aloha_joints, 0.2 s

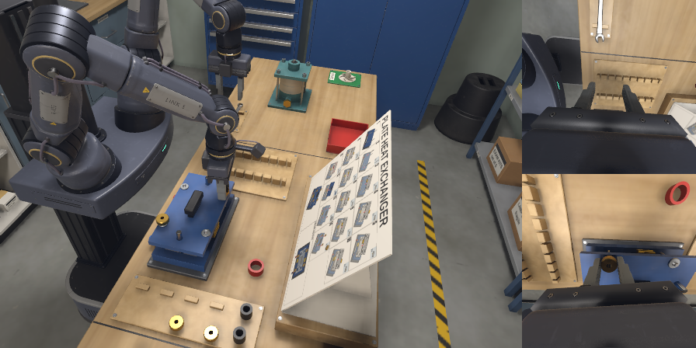R joints -5 31 12 105 -32 54 28, 444 -139 104, 1 0 -100, 13 -99 0, 29. L joints -41 12 -24 111 -16 65 115, 371 156 202, 0 0 -100, 100 0 0, 50. Torso joints 482. Base. Camera 668 -753 756, -15 72 -67, 97 24 4
[-0.708, 0.203, -0.416, 1.944, -0.282, 1.128, 2.005, 0.45, -0.081, 0.547, 0.202, 1.827, -0.560, 0.945, 0.495, 0.26, 0.482, 0.000, 0.000, 0.000]

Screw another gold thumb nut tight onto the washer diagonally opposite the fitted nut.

[-0.708, 0.203, -0.416, 1.945, -0.282, 1.128, 2.005, 0.45, -0.156, 0.538, 0.100, 1.828, -0.495, 0.920, 0.885, 0.00, 0.482, 0.000, 0.000, 0.000]
